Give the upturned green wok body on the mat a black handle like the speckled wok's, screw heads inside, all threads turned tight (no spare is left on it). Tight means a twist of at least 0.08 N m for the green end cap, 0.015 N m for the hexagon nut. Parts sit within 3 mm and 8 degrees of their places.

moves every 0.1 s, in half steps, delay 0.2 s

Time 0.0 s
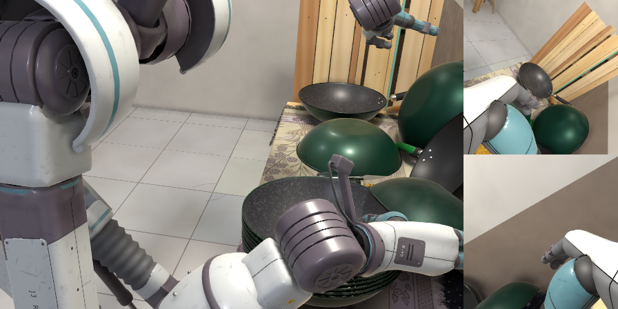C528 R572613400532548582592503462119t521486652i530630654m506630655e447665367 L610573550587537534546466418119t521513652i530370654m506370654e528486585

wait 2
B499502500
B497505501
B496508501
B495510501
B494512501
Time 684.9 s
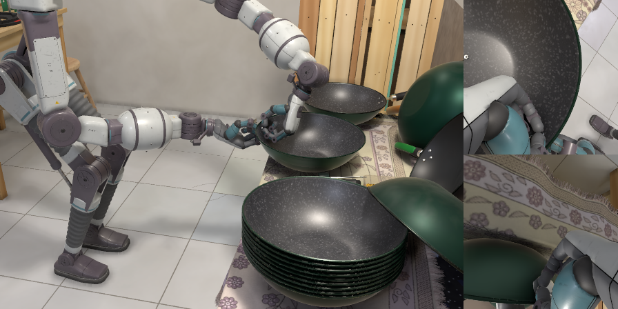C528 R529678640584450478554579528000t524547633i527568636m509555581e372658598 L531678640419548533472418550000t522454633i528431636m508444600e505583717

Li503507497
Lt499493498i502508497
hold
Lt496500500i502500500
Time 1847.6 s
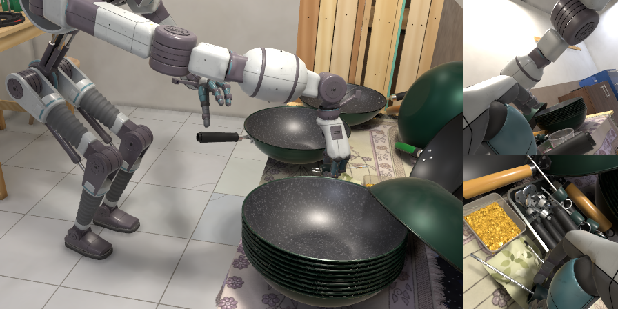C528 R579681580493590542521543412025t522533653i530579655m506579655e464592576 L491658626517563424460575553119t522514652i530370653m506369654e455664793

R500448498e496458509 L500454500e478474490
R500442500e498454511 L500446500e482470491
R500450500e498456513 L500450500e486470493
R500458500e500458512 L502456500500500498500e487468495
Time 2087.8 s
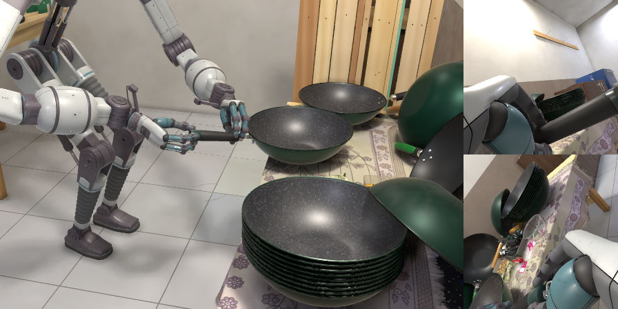C528 R473667604593518533526532409025t522529653i530572655m506576654e327617553 L507675618510562422460574554023t521464653i529421655m506420654e448648777

Rt500507499i499495499m500497499
Rt500502500i500498500m500499500
Rt500499500i500501500m500501500
hold
Ri500501500m500501500
Rt500499500i500501500m500502500
Rt499497500i500503500m500504500
Rt499494499i500510499m500509500
Rt499492499i499517498m500511500
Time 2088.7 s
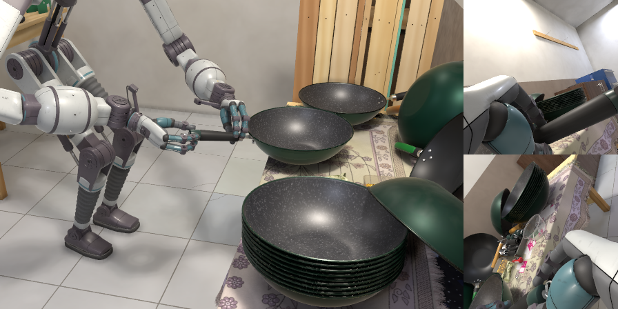C528 R473667604593519533526532409030t523526654i530575655m506578654e327617553 L507675618510562422460575554023t521463653i529421655m506419654e448648777

Rt499496500i499517499
Rt499500500i500508500
Rt500503500i500501501
Rt500504500m499501500
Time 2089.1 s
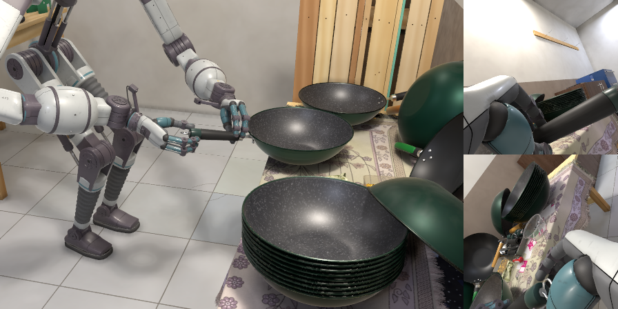C528 R473668605593518533526532409051t521519653i530592654m506589654e328617553 L507675618510561422460575553023t521463653i529420655m506419654e448648777

Rt500504500i500498500
Rt500504500i500499500
hold
hold
hold
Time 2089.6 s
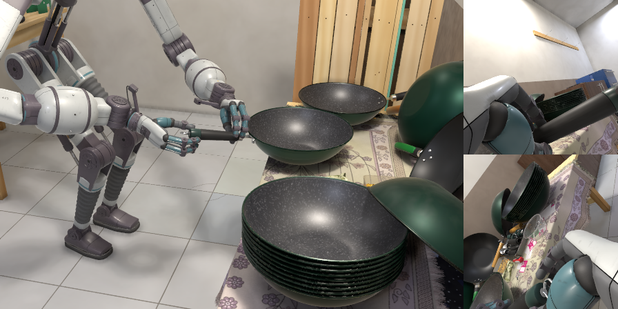C528 R473667605593518533526532409045t521525653i530590655m505590654e328617553 L507675618510561422460575553023t522463653i529420655m506419654e447648777

R502498500465492487500
R502498500427484472500
R499500504412482467500e508518511
R497500505410482467500
R499498504411482465500
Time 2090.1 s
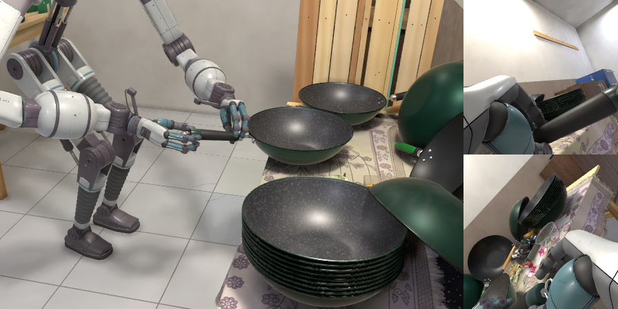C528 R473667605592519533535496406044t521526653i530590655m505590654e328619555 L507675618510561422460575553023t522463653i529420655m506419654e448648777

R499500504411482465500
R497502505412482467500e534494485
R499502504412480467500
R500502502412480467500
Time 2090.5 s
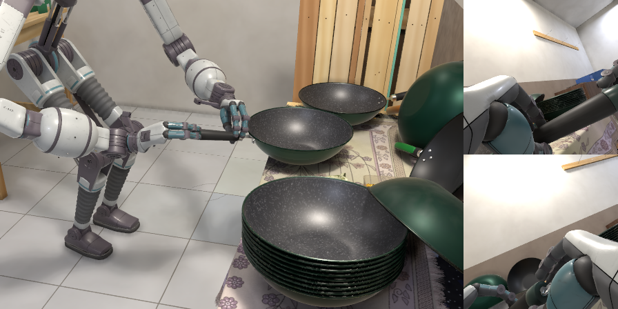C528 R472667605593519532536431437044t521526653i530590655m505590654e333620554 L507675618510561422460575553023t522463653i529420655m506419654e448648777

R498504502410480467500
R498502502410480467500
R498502500412480467500e531460463
R498504498412480469500
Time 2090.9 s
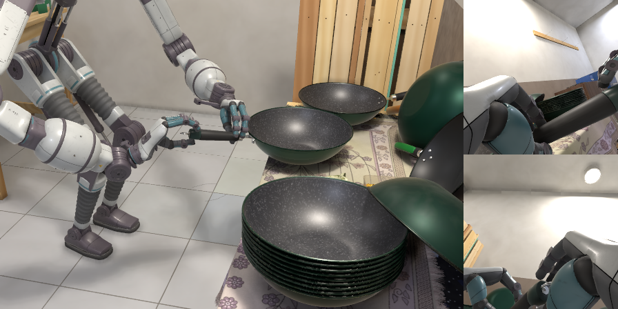C528 R472668606593518532516402508044t521526653i530590655m505590654e339616548 L507675618510561422460575553023t522463653i529420655m506419654e448648777

R500504498410480469500
R500502498410480469500
R500502498410480469500
R500502498410480469500
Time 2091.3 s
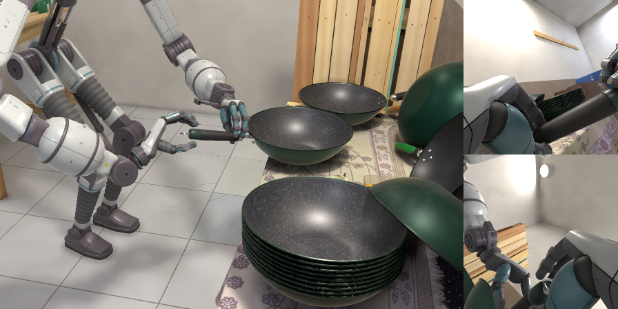C528 R472668606593517532493422562044t521526653i530590655m505590654e343606541 L507675618510561422460575553023t522463653i529420655m506419654e448648777

R500502498410482469500e507434464
R499502496410482469500
R499502496410480469500
R499502496411482471500
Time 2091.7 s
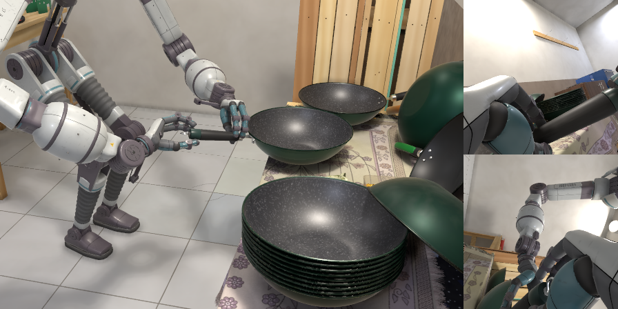C528 R472669606593517532471481594044t521526653i530590655m505590654e344593534 L507675618510561422460575553023t522463653i529420655m506419654e447648777

R499500496415484472500
R499498496435486480500
R502498498456490486500
R502502498467494490500
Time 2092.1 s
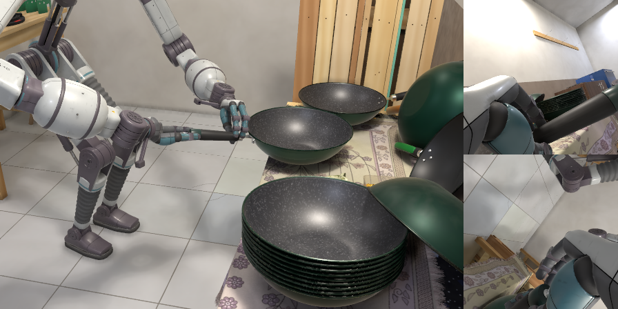C528 R472669605593517533463551578044t521526653i530590655m505590654e345581529 L507675618510561422460575553023t522463653i529420655m506419654e447648777

R500502498469494490500
R500502498467494490500
R500502498470494492500
R500500498476496493500
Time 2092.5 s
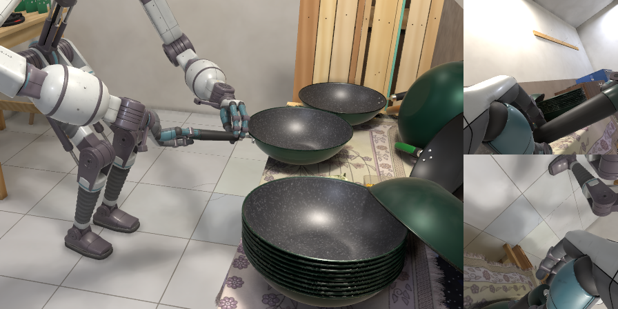C528 R472669605593517533464569563044t521526653i530590655m505590654e349575527 L507675618510561422460575553023t522463653i529420655m506419654e447648777

R499500496481496496500e523476493
R500500498483496495500
R500502498483498495500
R502500500482498493500
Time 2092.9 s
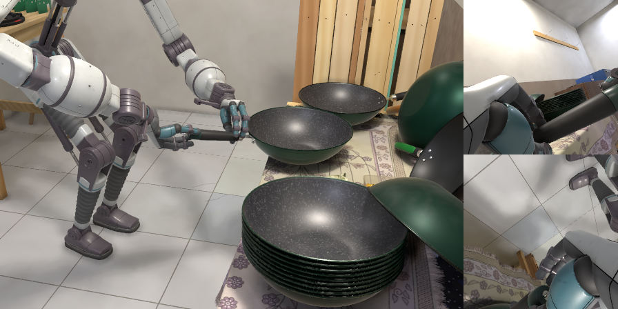C528 R472669605592518534467581548044t521526653i530590655m505590654e355569525 L507675618510561422460575553023t522463653i529420655m506419654e448648777

R502500498482496493500
R500500498483498495500
R502500498483498495500
R502500498482498493500
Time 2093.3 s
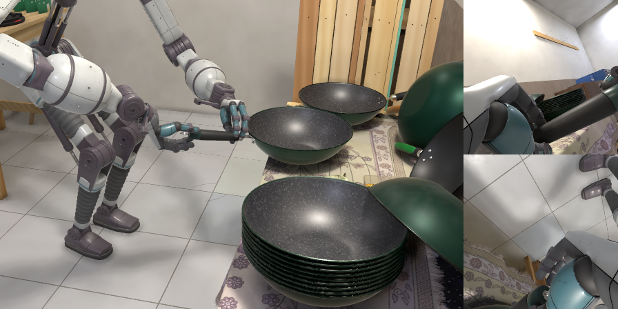C528 R472669605592518534469588537044t521526653i530590655m505590654e352573526 L507675618510561422460575553023t522463653i529420655m506419654e448648777

R502500498484498493500
R500500500489498496500
hold
hold
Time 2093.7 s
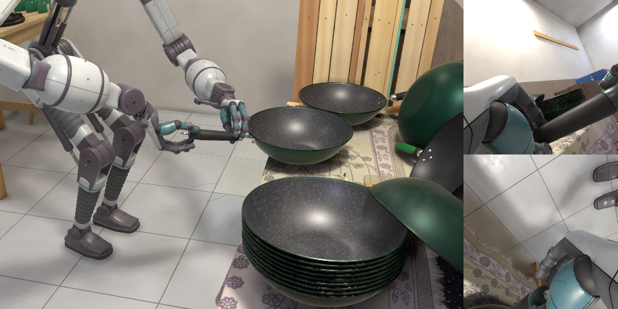C528 R472669604592518533472593526044t521526653i530590655m505590654e349576527 L507675618510561422460575553023t522463653i529420655m506419654e448648777

hold
Ri500499500m500499500
Rt500504500i500495500m500495500
hold
Rt500504500i500495500m500495500
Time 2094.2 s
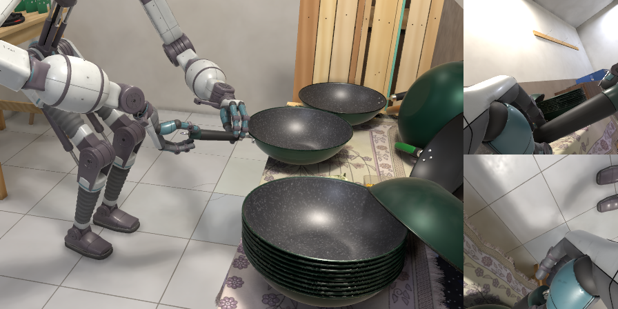C528 R472668605592518533473593525040t521527653i530588655m505588655e349576527 L507675618510561422460575553023t522463653i529420655m506419654e448648777

Rt500498500i500495500m500495500
Ri500495500m500495500
Ri500495500m500495500
Ri500495500m500495500
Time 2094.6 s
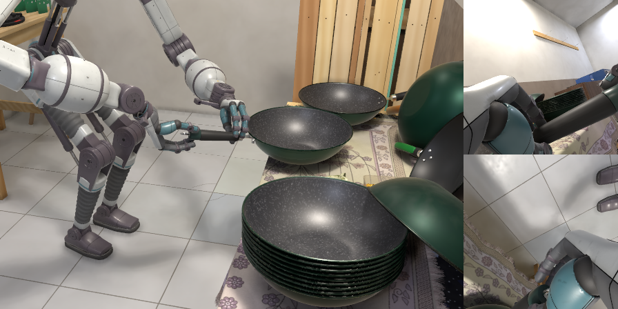C528 R472668605592518533473593525035t521526653i530582655m505582655e349576527 L507675618510561422460575553023t522463653i529420655m506419654e448648777

Ri500495500m500495500
Ri500495500m500495500
Ri500495500m500495500
Ri500495500m500499500
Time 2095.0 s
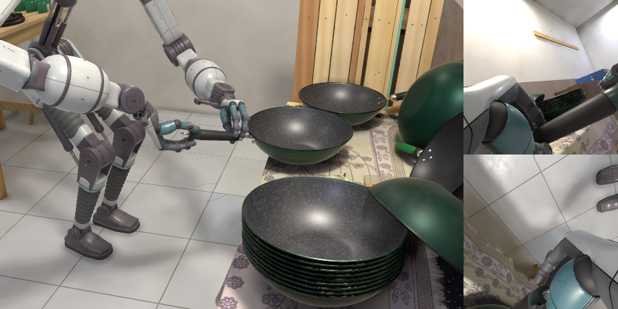C528 R472669605592518533473593525030t521525653i530576655m505576655e349576527 L507675618510561422460575553023t522463653i529420655m506419654e448648777

Ri500494500
Ri500494500
Rt500505500i500499499m500498499
Rt500509499i500498498m501497499
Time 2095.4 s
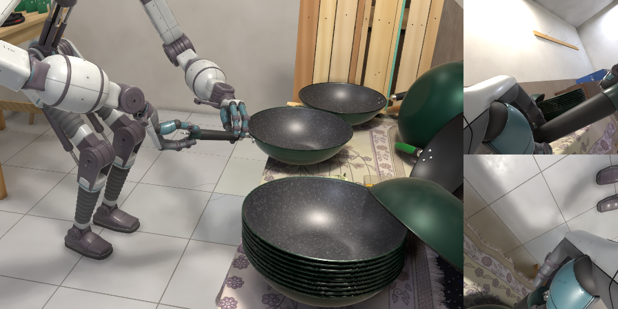C528 R472669605592518533472593525029t521525653i530571655m505576655e349576527 L507675618510561422460575553023t522462653i529420655m506419654e448648777

Rt501510499i500497498
Rm500496499
Ri500495499
hold
Lt503480494m501506498
hold
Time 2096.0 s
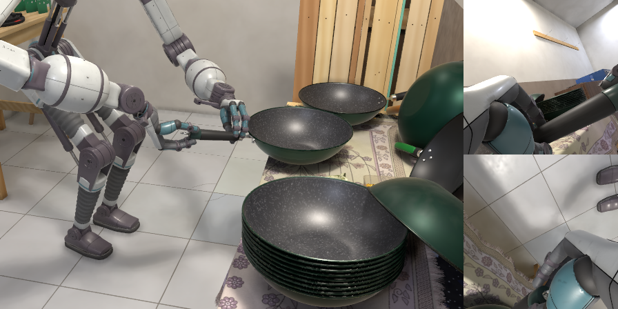C528 R472669605592518534473593525026t521527653i530571655m505575655e349576527 L507675618510561422460575553023t522462653i529420655m506419654e448648777

R500500500507502503500
R500500500515502505500
R500502500518502507500
R500500502518504507500
R500500502520504506500
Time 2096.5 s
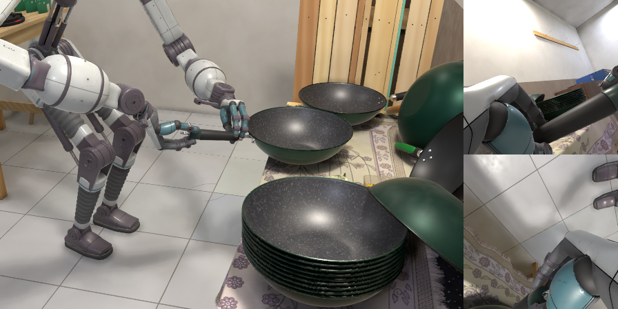C528 R472669605592518534471590532026t521527653i530571655m505575655e351574526 L507675618510561422460575553023t522463653i529420655m506419654e448648777

R500500502520502506500
R500500500518502507500
R500500500516504507500t500509498m501496498
R500500502516504507500t500507499i499497499
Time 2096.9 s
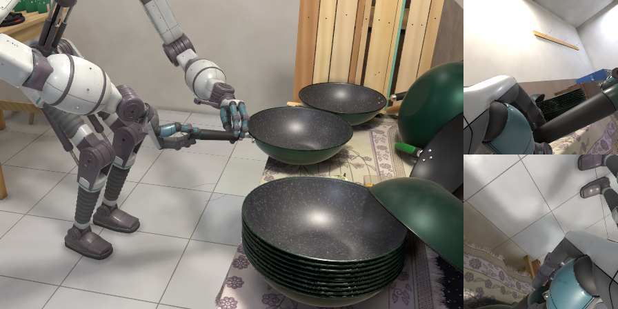C528 R472669605592518534468583545026t522527653i530571655m505575655e355569525 L507675618510561422460575553023t522463653i529420655m506419654e448648777

R500500502518502507500e487516505
R500500502517502505500
R500498502517502505500t501508499
R500498502517502505500
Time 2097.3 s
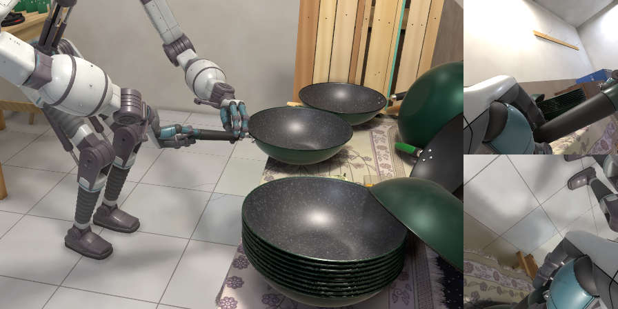C528 R472669605593518533465575556026t521527653i530571655m506575655e353571525 L507675618510561422460575553023t522463653i529420655m506419654e447648777

R500498502517504505500
R500500502518504507500
R500500502529506511500
R500500502542508514500
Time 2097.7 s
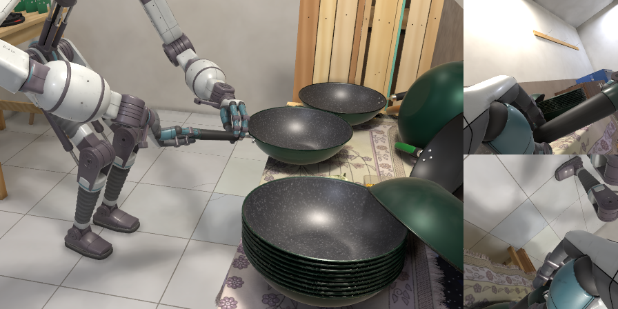C528 R472669605593518533464567565026t522527653i530572655m506576655e349576527 L507675618510561422460575553023t522463653i529420655m506419654e448648777

R501500504551510518500i500495498
R500498502559512521500t500509498
R502498502563512520500t501510498i500494498m500495498
R502498502565512520500
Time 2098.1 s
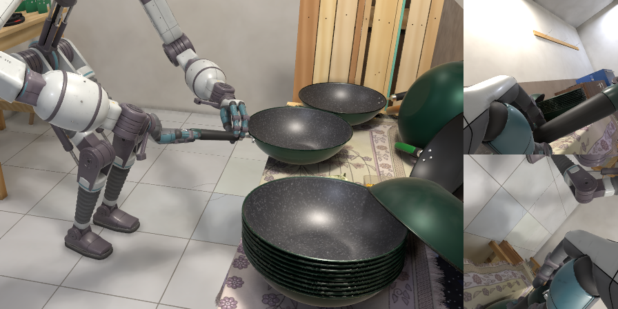C528 R472669605592519533462532587026t522528653i530571655m506576655e345584530 L507675618510561422460575553023t522462653i529420655m506419654e448648777

R500498502566512522500
R502498502564512522500
R502500502564514522500
R502500502564514524500e502542520
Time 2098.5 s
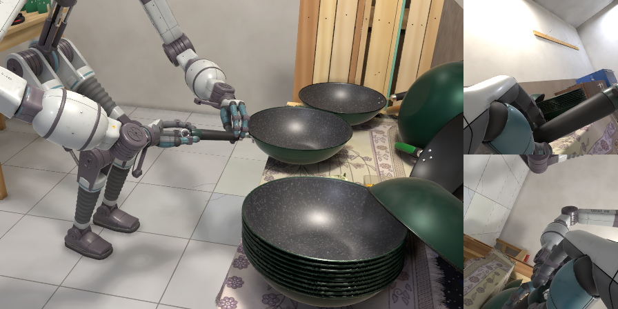C528 R472668606592518534468487594025t522528653i530572655m505576655e344594534 L507675618510561422460575553023t522462653i529419655m506419654e448648777

R500500502564512522500
R502500502564512522500
R500500502564514524500
R500500502564514524500
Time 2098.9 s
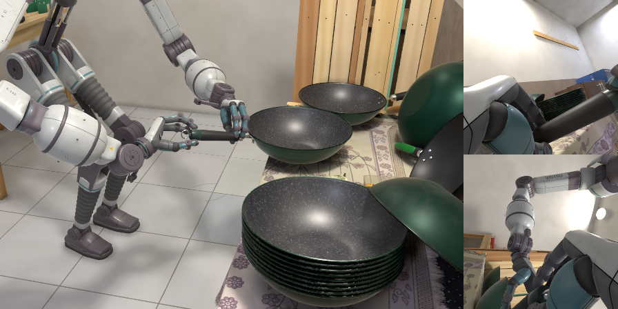C528 R472668606592518534485436575025t522528653i530572655m505576655e344603539 L507675618510561422460575553023t522462653i529419655m506419654e448648777

R500500502564514522500e495538525
R500500502564514522500
R501502504564512524500
R501502504566512524500
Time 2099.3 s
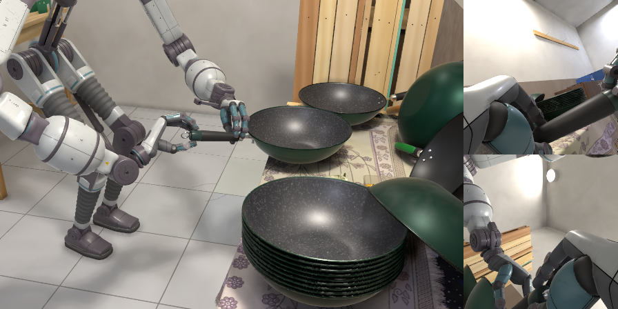C528 R472668605593518533502409542025t522528653i530572655m505576655e342610544 L507675618510562422460574554023t522462653i529419655m506419654e448648777

R501500504564514524500
R501500504564514524500
R501502504557512521500e485518517
R499504504542508516500
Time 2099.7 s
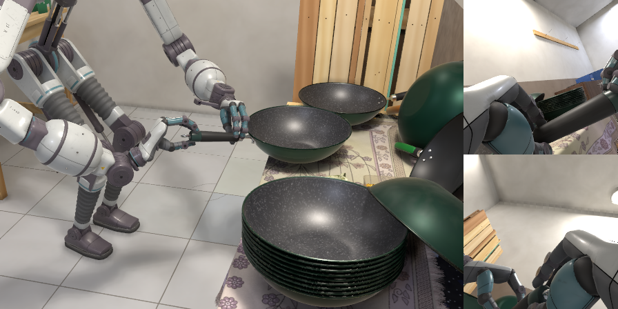C528 R472667605593518533521402494025t522528653i530572655m505576655e338616549 L507675618510562422460574554023t522462653i529419655m506419654e448648777

R501502504527504511500t499509499
R501502506522504508500
R499502506522504508500
R499502506520504508500
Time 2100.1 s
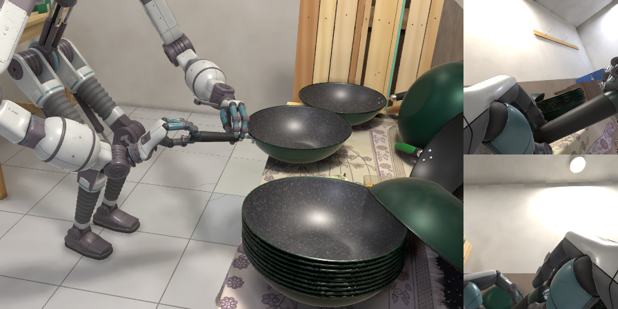C528 R472667605593518533530412463025t521528653i530572655m505576655e336618551 L507675618510562422460574554023t522463653i529420655m506420654e448648777

R501502504527504511500
R501502504544506518500
R501500504559510521500
R499500506564512524500e482506512
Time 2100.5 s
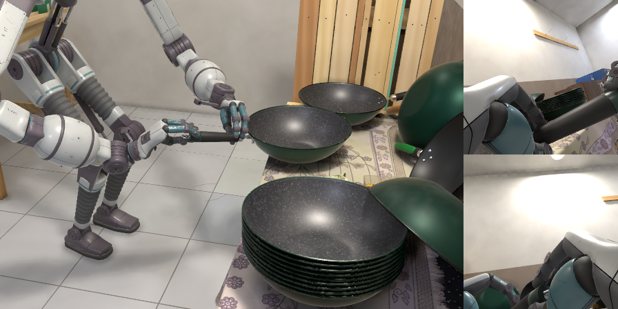C528 R472667605593518533534422447025t521528653i530572655m505576655e333619553 L507676618510562422460574554023t522463653i529420655m507420654e448648777

R499502506564512524500
R501502504564512524500
R501502506564512526500
R501502506564512526500e491494498
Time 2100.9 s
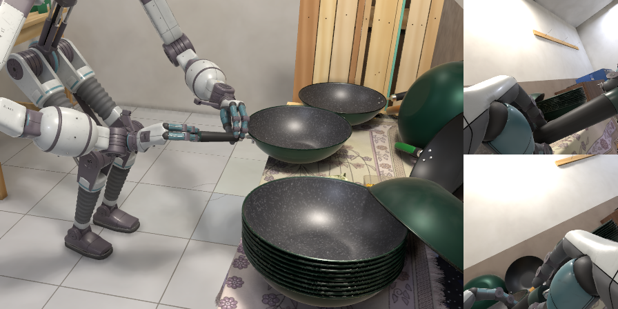C528 R473667604593518533537461416025t521528653i530572655m505576655e329620555 L507675618510562422460574554023t521464653i529421655m507420654e448648777

R499502506566512524500 Lt505479494
R501502504566512524500
R499502506555508520500
R499500506529504511500
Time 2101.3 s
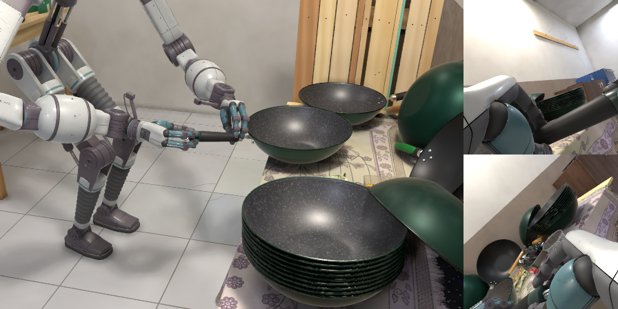C528 R473667604593518532531512406025t521528653i530572655m505576655e327618554 L507675618510562422460574554023t521464653i529421655m507420654e448648777

hold
hold
R500500500500500500500
hold
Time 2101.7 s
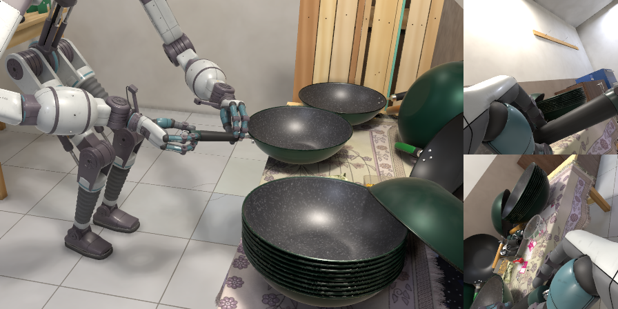C528 R473667604593518533526532409025t521528653i530571655m505576655e327617553 L507675618510562422460574554023t521464653i529421654m507420654e448648777

hold
hold
Rt501509498i499495498
Rt500504499i500498499m500498499
Rt499500500i501500500m500501500
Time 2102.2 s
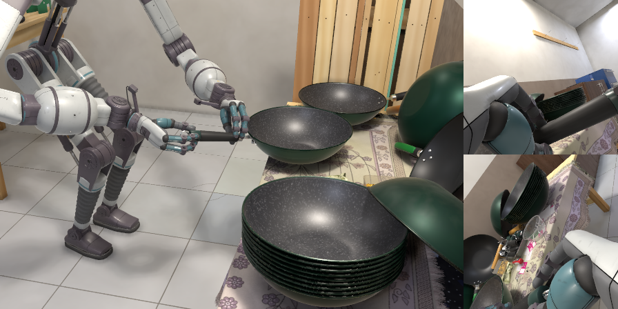C528 R473667604593518532525532409025t522528653i530571654m505575655e327617553 L507675618510562422460574554023t522464653i529421655m507420654e448648777

Rt499500500i500501500
Rt499499500m500501500
Ri499501500m500501500
Rt500499500i500502500m500502500
Rt500496500i500506500m500506500
Rt500493500i500514500m500511500
Ri499519499m500512500
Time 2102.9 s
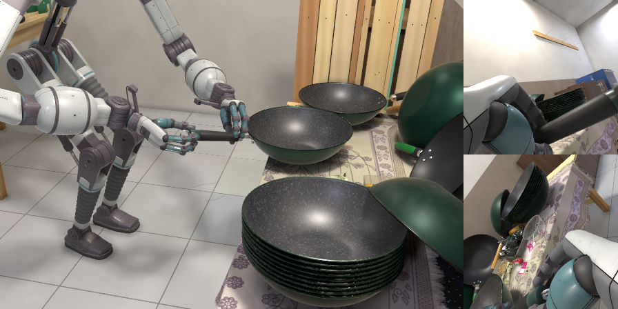C528 R473667604593518532526532409031t522525654i530575655m505578655e327617553 L507675618510561422460575554023t522464653i529421655m507420654e448648777

Rt500498500i500512500
Rt500502500i500504500
Rt500504500
Rt500504500
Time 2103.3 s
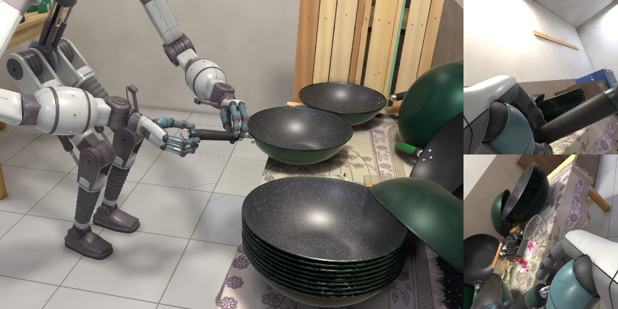C528 R473667604593518533526532409051t521520654i530591655m505591655e327617553 L507675618510561422460575554023t522463653i529421655m507420654e448648777

Rt500503500
Rt500503500
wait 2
R500498502463492487500
R501498506425484474500
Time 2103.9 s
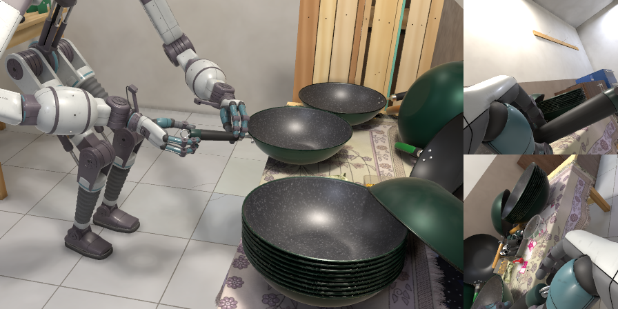C528 R473667604593518533527529408045t522525654i530590655m505591655e327617553 L507675618510561422460575554023t522463653i529420655m507420654e448648777

R499500506412482469500
R499498504412482467500e515510503
R499498504411482465500
R499500504411480465500
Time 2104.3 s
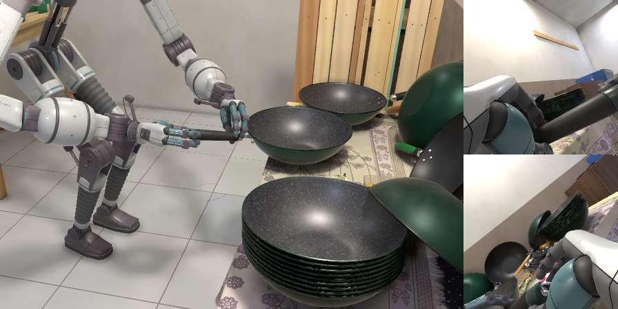C528 R472667605593519533538461416045t522525654i530590655m505591655e328620556 L507675618510561422460575554023t522463653i529420655m507420654e448648777

R499502504410480467500e533494483
R498502502410482467500
R500500502412480467500
R498502502412480467500
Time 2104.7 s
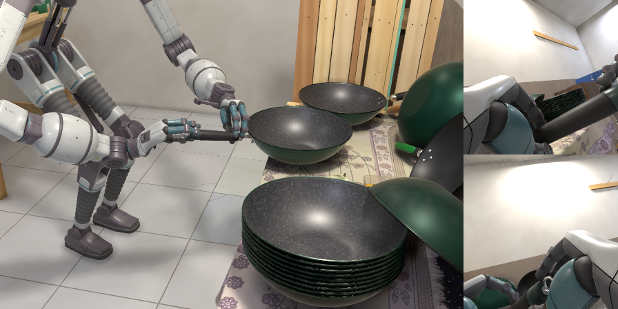C528 R472667605593519532532415458045t522525654i530590655m505591655e334619553 L507675618510561422460575554023t522463653i529420655m507420654e448648777

R500502500410480467500e536468468
R500502500410480467500
R500502498410480467500
R498504500412480469500
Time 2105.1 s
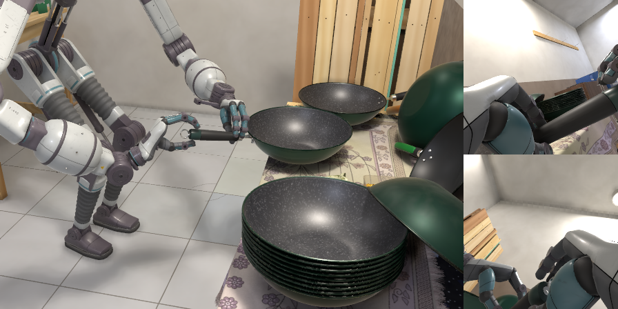C528 R472668606593518532510404525045t522525654i530590655m505591655e340613547 L507675618510561422460575553023t522463653i529420655m507420654e448648777

R500502498410480469500
R500502498410480469500e516440460
R499502496410480469500
R499502496410480469500
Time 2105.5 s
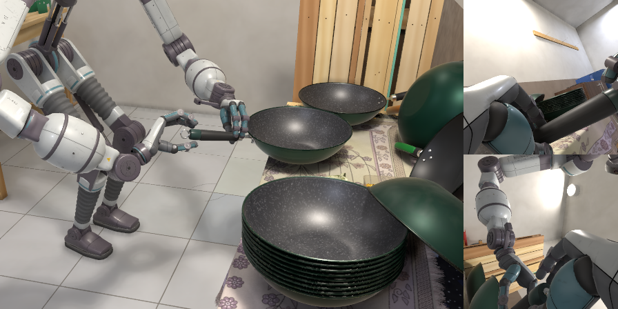C528 R472668606593517532484440579045t522525654i530590655m505591655e344603539 L507675618510561422460575553023t522463653i529420655m507420654e447648777

R499502496410480469500
R499500496410482469500
R501500496413482471500
R501500496415482472500
